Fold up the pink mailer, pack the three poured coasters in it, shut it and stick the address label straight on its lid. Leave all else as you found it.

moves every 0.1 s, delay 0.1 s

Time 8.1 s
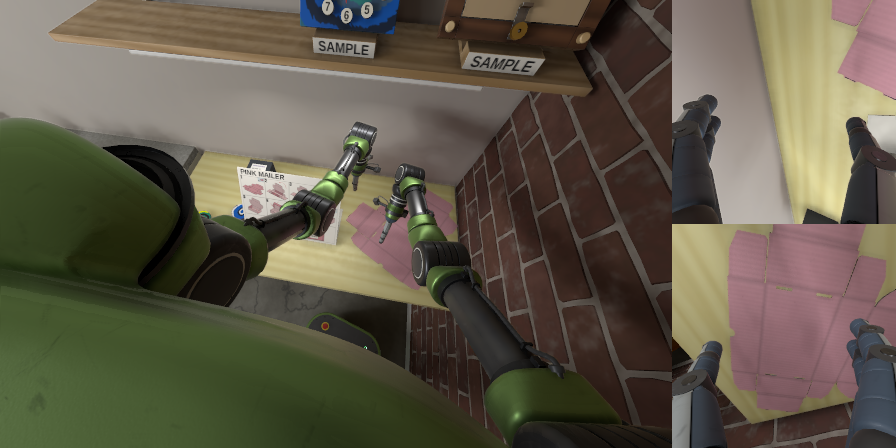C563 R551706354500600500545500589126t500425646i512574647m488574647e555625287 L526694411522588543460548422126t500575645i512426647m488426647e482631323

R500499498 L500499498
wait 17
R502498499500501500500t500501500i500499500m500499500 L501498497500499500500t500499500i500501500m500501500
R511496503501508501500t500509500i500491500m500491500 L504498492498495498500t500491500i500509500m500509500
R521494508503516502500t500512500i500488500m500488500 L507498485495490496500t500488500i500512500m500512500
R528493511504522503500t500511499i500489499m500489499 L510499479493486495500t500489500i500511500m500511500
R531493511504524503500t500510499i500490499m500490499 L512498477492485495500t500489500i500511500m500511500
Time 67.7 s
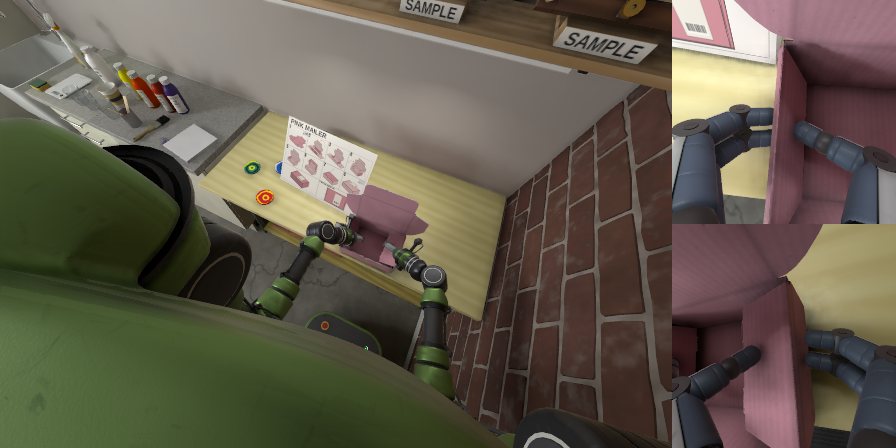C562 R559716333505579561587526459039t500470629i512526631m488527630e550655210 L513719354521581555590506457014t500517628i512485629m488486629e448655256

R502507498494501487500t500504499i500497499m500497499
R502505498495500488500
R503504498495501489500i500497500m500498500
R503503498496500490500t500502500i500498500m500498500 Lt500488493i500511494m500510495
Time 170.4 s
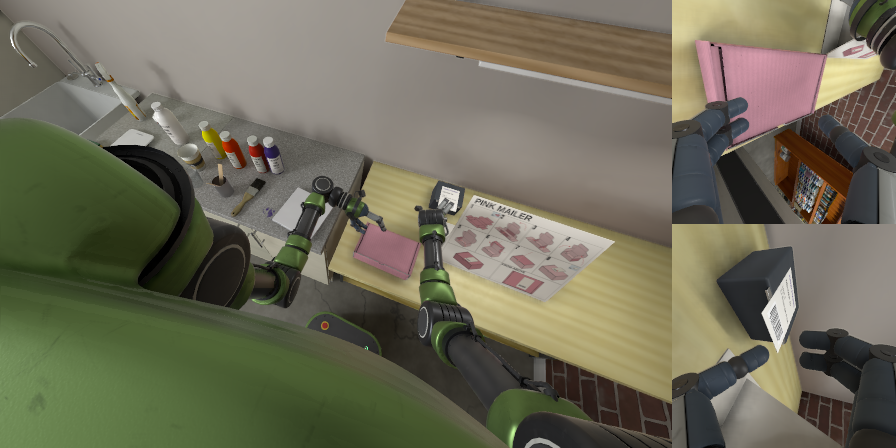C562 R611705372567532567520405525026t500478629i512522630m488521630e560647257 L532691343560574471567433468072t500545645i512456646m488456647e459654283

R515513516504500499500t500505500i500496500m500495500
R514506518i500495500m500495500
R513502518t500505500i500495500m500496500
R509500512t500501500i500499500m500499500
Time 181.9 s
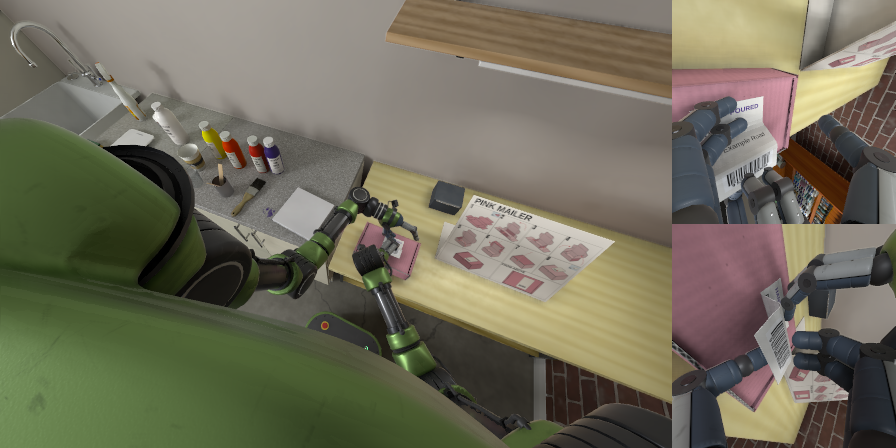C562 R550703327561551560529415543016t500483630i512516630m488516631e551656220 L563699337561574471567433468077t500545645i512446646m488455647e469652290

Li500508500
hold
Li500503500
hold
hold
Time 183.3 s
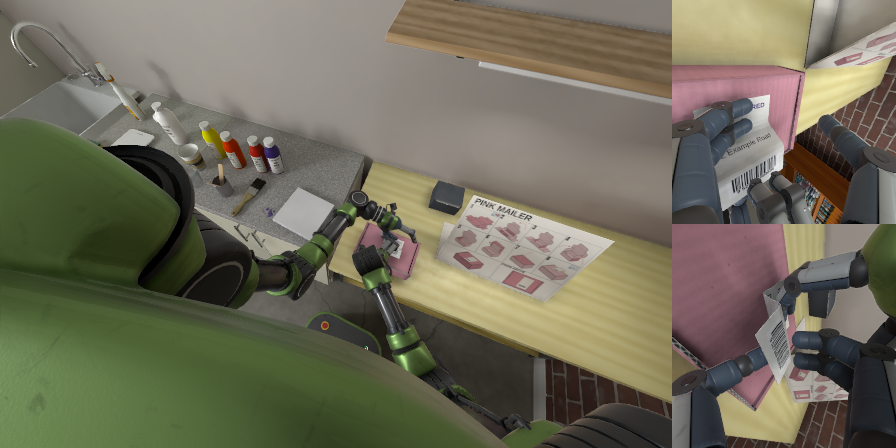C562 R550703327561551560529415543016t500483630i512516630m488516631e551656221 L562702336561574471567433468068t500545645i512461646m488460646e469652289

R495499489 Li500492501
R494499488501499500500 Lm500493501
R494499487 Li500491501
R494498487t500501500 Li500490501m500492501
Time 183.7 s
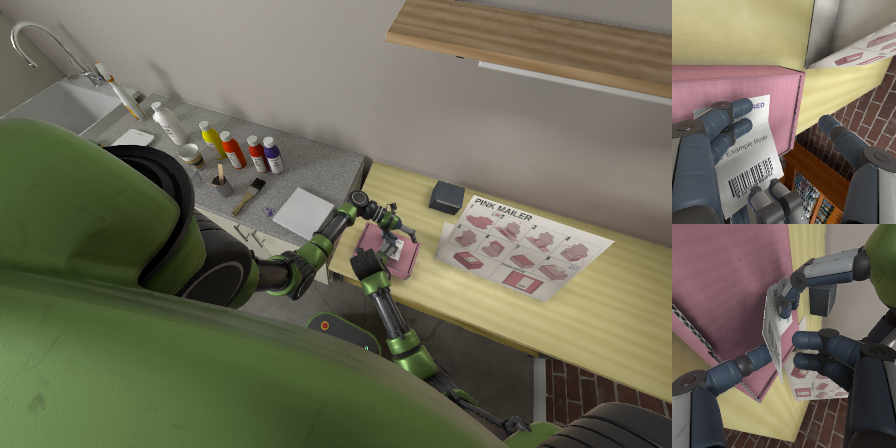C562 R548703324561551560529415543016t500482630i512516630m488516631e552656219 L562702336560574471567433468068t500545645i512461646m488460646e469652289

R493498485 Li500489501
R493497485t500503498 Li500488500m500491500
R493498485501500500500 L500504499i500487500m500490500
R494499488t500500499 Li500487500m500490500
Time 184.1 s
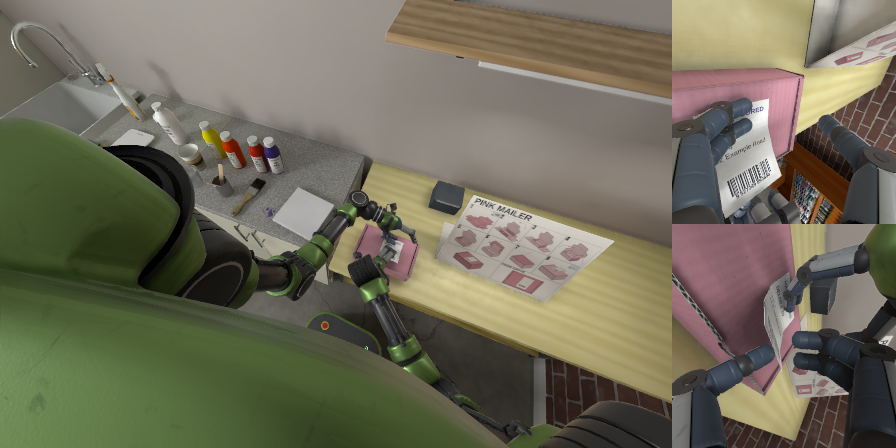C562 R546702320561551561529414543015t500483630i512516630m488516631e553656216 L562702336560574471567433468068t500545645i512460646m488459647e469652289

R496500492 Li500486500m500489500
hold
Li500485500m500488500
hold
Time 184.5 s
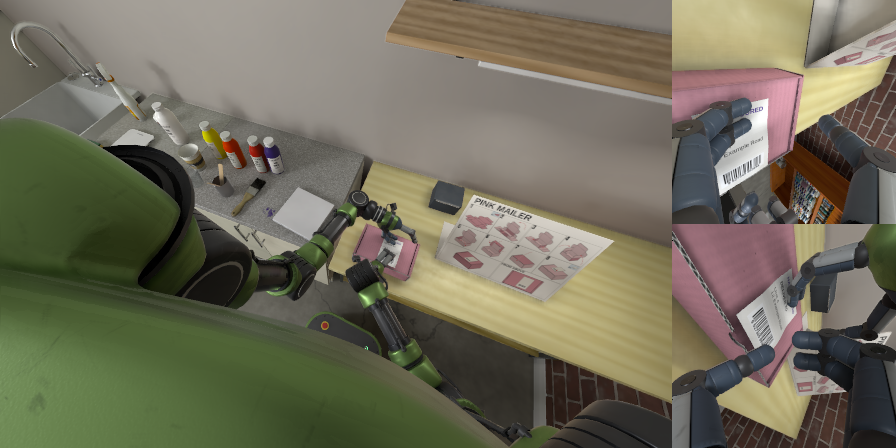C562 R545702318561550561529414542015t500483629i512516630m488516631e555656214 L562702336560574471567433468069t500545645i512459646m488459647e469652290

Li500484500m500487500
Li500483500
Lm500487500
Li500482499m500486499
hold
R500500501 Li500482499m500486499
Li500482499
Li500481499m500486500
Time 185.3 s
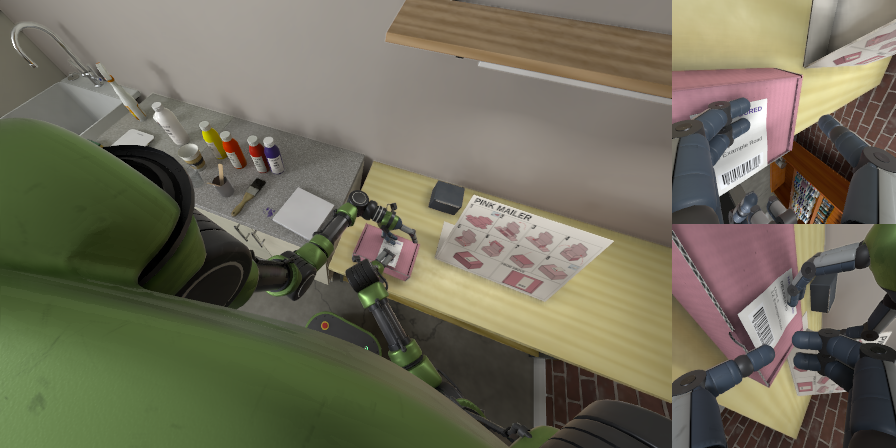C562 R545702318561550561529414542016t500483629i512516630m488516631e554656214 L562702336561574471567433468070t500545645i512458646m488457646e469652290

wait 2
R497497495t500497500i500503500m500503500 L496498496i500480499m500485500
R495495490501500499500t500496500i500505500m500505500 L493493493
R492493485t500495500i500505500m500505500 L493499492500499500500
R492492483i500504500m500504500 L495508493i500486498m500491499
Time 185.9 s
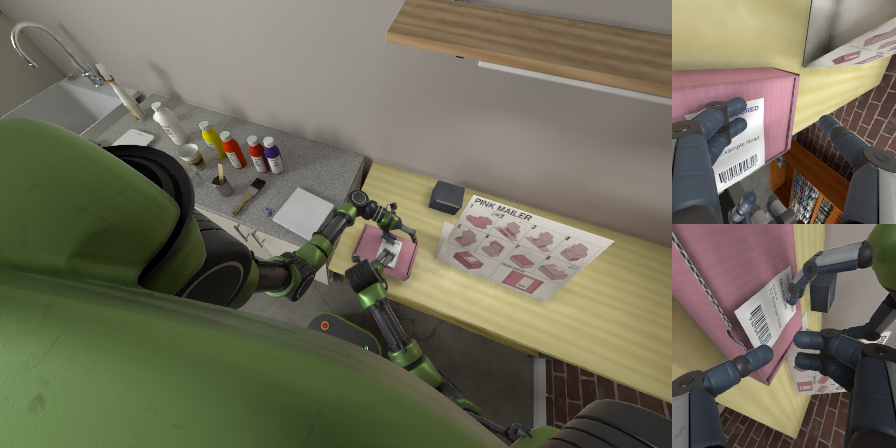C562 R544702317561550561529414542020t500481629i512518630m488518631e555656213 L561700335560574471567433468076t500545645i512452647m488452647e468652288

R491492482502500499500t500495500i500505500m500505500 L497512495i500490498m500495499
R492492483 L498510495i500491499m500496499
R493493483t500495500i500505500m500505500 L498499494i500491499m500496500
R493492484501500500500i500504500m500504500 L497489490m500496500
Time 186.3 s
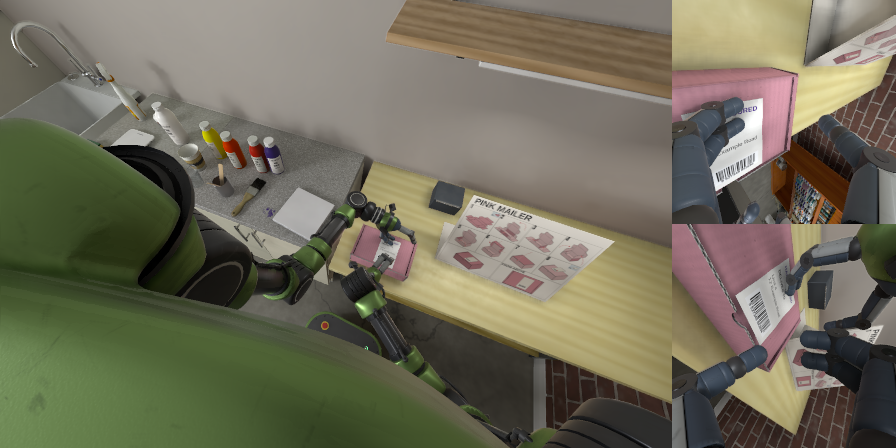C562 R542699311562548562528413540031t500475629i512523630m488523631e558655210 L561701335561575473567433467076t500545645i512452646m488452646e467653287

R492492484501500499500t500495500i500506500m500506500 L491487478i500491500
R492492483502500499500i500504500m500504500 L485492467i500496500m500502500
R491492482t500494501i500506501m500506501 L486506470i500508501m500506500
R492492483m500504501 L491517481i500511501m500507500
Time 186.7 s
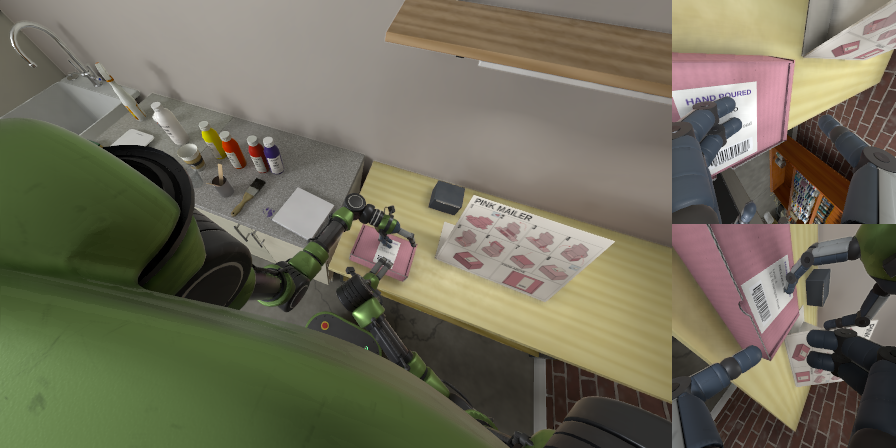C563 R539697306562548563527412540040t500471629i512528631m488528631e559655207 L559698331560575472567433468082t500545645i512444646m488448646e463654280

R494495488501499500500t500497501i500503501 L497517493i500510500
Rt500499501 L500510498i500506500
L500494498
L499483495m500499501
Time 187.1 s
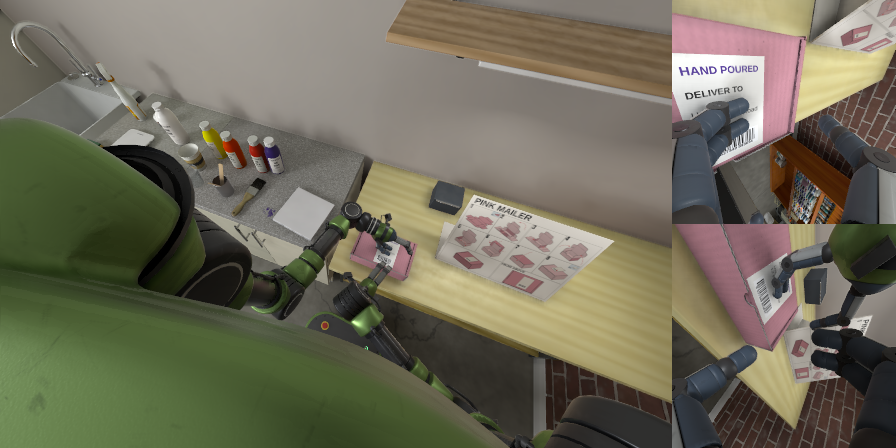C562 R538695302562546564527412538049t500466630i512533632m488533632e562654206 L556702325561574472567433468071t500545645i512457646m488456646e461655278

L493482484
L488491474
L488507475
L493519484
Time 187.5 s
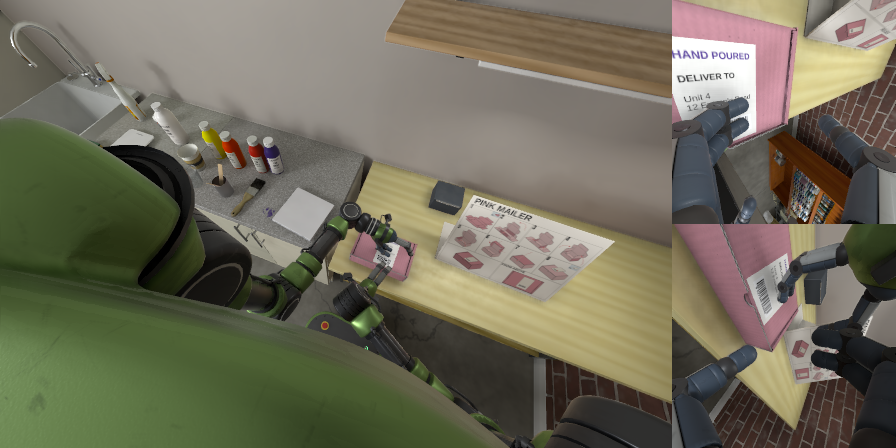C562 R537695302561546564527412538050t500466631i512533632m488533632e562654206 L554698321561574472567433469072t500545645i512456646m488456647e458655273

L497518494
hold
hold
hold
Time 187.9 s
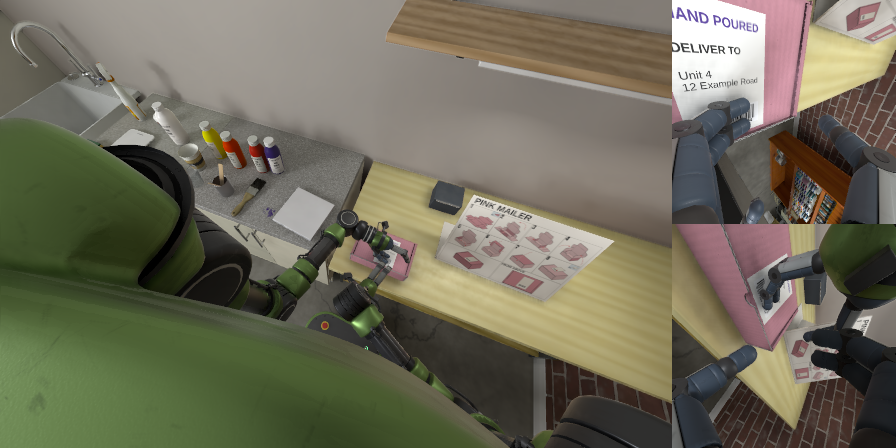C562 R537695302561546564527412538050t500466631i512533632m488533632e562654206 L553702318561574472567433468070t500545645i512458646m488457647e456656271

Li500496501
Li500495501m500496500
L500495500i500494501m500495500
L499482502
L494471510i500493500m500495500
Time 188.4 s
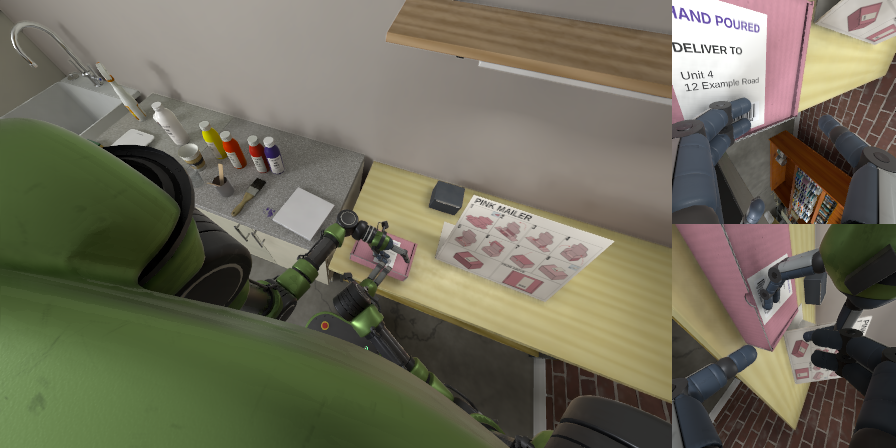C562 R537695302561546564527412538050t500466631i512533632m488533632e562654206 L552702318561574472567433468069t500545645i512459647m488458647e456656271

L485466522i500498500m500499500
L477467532i500501500m500501500
L472468538i500503500m500502500
L471469541
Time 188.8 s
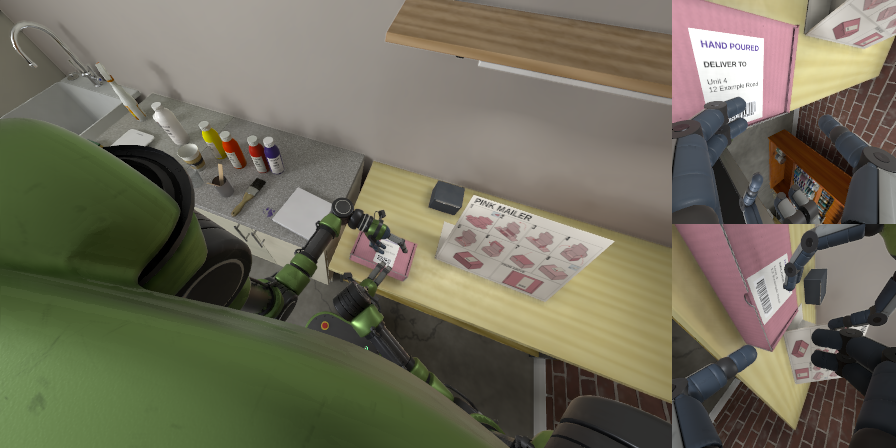C562 R537695302561546564527412538050t500466631i512533632m488533632e562654206 L547692325561574472567433469074t500545645i512454647m488455647e456656272

L471469541
L476475534
L485484520
L493493508
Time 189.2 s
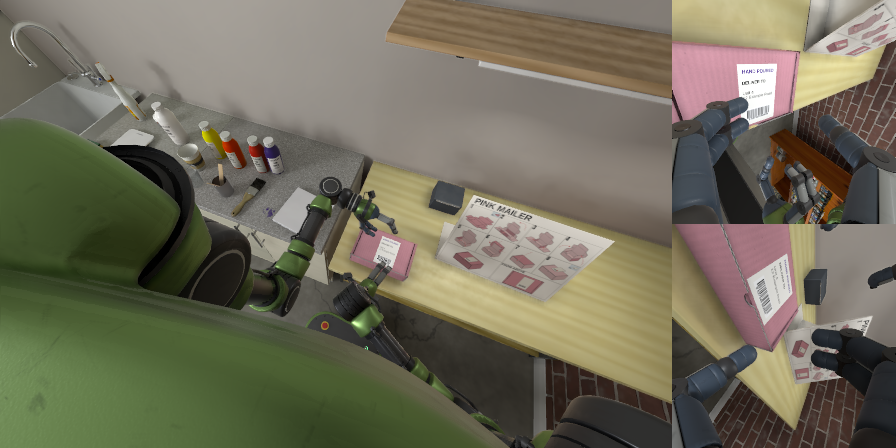C562 R537695302561546564527412538050t500466631i512533632m488533632e562654206 L539682338561574472567433469072t500545645i512456647m488456647e459655279

hold
hold
R500499499
hold
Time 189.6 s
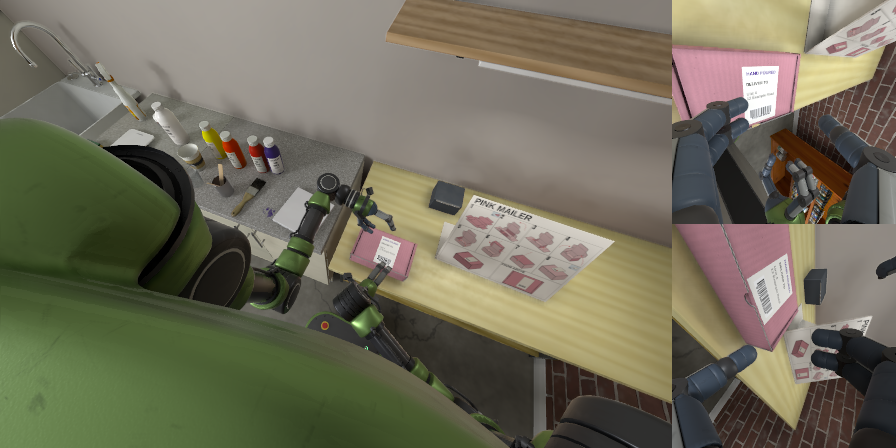C562 R537695302561546564527412538050t500466631i512533632m488533632e562654206 L538681339561574471567433469072t500545645i512456647m488456647e459655281

hold
hold
hold
hold
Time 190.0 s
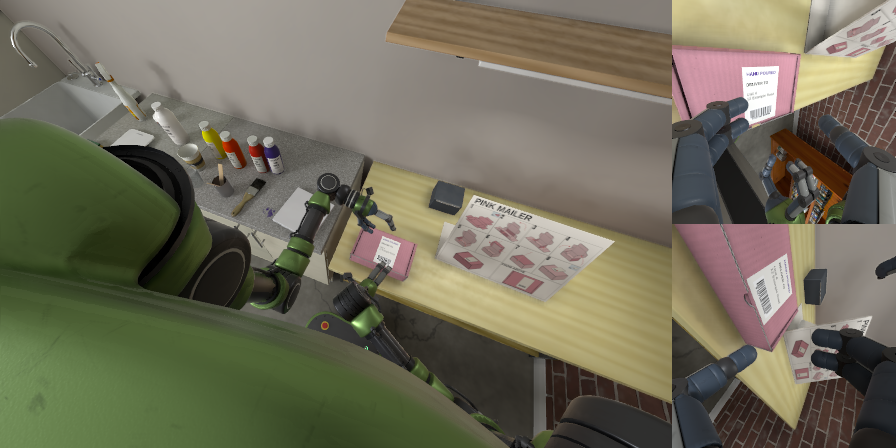C562 R537695302561546564527412538050t500466631i512533632m488533632e562654206 L538681339561574471567433469072t500545645i512456647m488456647e459655281

hold
hold
hold
hold
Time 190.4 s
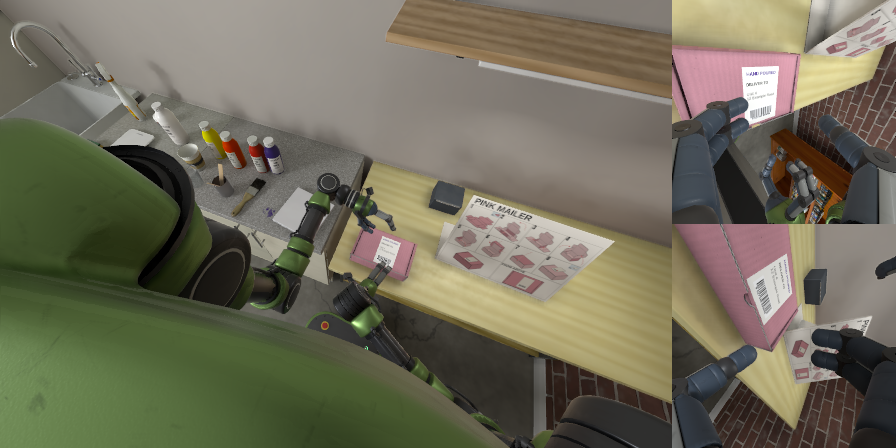C562 R537695302561546564527412538050t500466631i512533632m488533632e562654206 L538681339561574471567433469072t500545645i512456647m488456647e459655281

done
